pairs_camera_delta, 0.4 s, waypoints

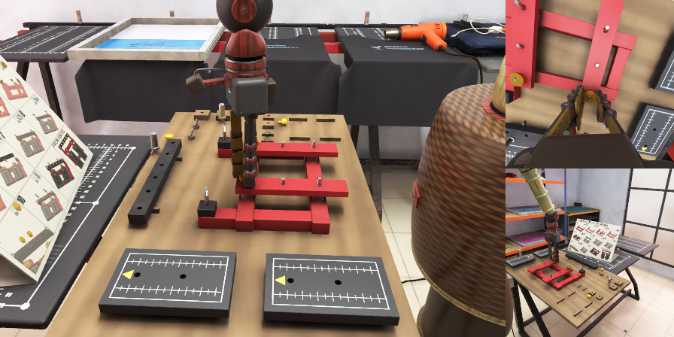R -10 5 734, 1 87 49, 22 48 -85, 25. Camera 461, -1 -87 -50

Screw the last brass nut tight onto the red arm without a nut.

position x=-1 y=+1 z=+1 rotation rx=+0.1 ry=+0.1 rz=-0.1 grip=+11
